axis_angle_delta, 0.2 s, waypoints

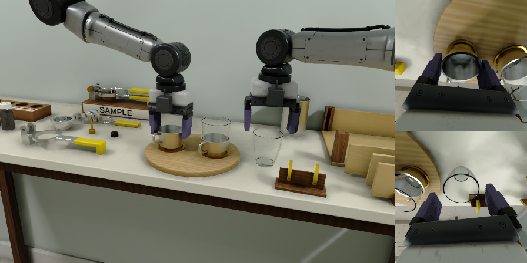R 137 -118 99, 0 0 -100, 18 -98 0, 87. L 133 115 60, 0 0 -100, -8 -100 0, 70. Base. Camera -586 -129 331, 91 22 -34, 25 -97 4

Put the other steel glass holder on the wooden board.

right position: 0.4 0.0 -1.8; gripper: 6.2
left position: 0.0 -0.1 -0.8; rotation: -0.50 -0.70 -0.50 0.1; gripper: 8.8
